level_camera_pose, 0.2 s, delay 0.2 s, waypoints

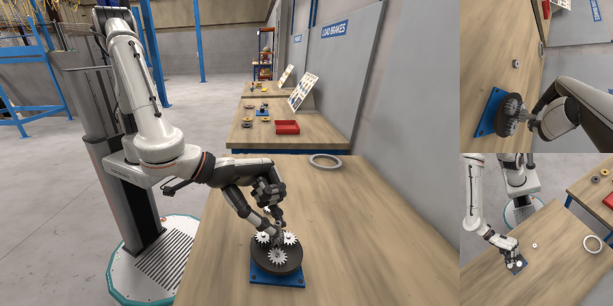R 87 349 336, 58 67 -47, 63 0 78, 3, tips 21 48 176, 23 80 178, 9 64 89, -15 61 79, -31 60 72. Base. Camera 470, -2 45 89, 100 5 0
R522587334558567453563500578003t500500500i500500500m500500500r500500500l500500500 B500500500

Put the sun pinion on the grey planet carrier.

R522587334558567453563500578001t501509498i501491497m500500501r500501500l501499501
